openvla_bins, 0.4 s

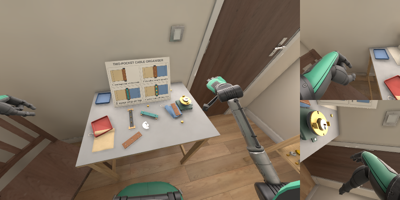R 390 -54 582, 70 18 69, -38 -72 57, 96, tips 15 -12 123, 21 106 124, 4 106 125, -13 107 122, -28 104 102. L -512 46 431, 35 43 83, 56 62 -55, 11, tips 15 -28 125, 15 -65 126, 7 -44 74, -10 -40 66, -21 -39 59. Base. Camera 543, 1 -70 -71

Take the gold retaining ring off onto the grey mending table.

72 121 135 97 64 207 255 128 128 128 128 128 128 128 128 128 128 128 128 128 128 128 128 128 128 128 128 128 30 128 128 128 128 128 128 128 128 128 128 128 128 128 128 128 128 128 128
